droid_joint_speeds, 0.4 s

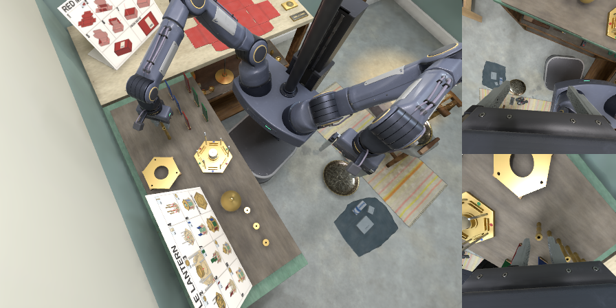R joints 8 38 22 75 -34 76 -10, 552 -215 146, 0 0 -100, 50 -87 0, 33. L joints -26 -20 -21 103 -27 97 3, 266 341 305, 0 0 -100, 0 -100 0, 110. Torso joints 476. Base. Camera 662 223 908, -27 -20 -94, -70 71 5

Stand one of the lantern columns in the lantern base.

[0.02, 0.04, -0.02, 0.06, -0.02, -0.10, 0.02, 0.70, 0.00, 0.00, 0.00, 0.00, 0.00, 0.00, 0.00, 0.00, 0.000, 0.000, 0.000, 0.000]
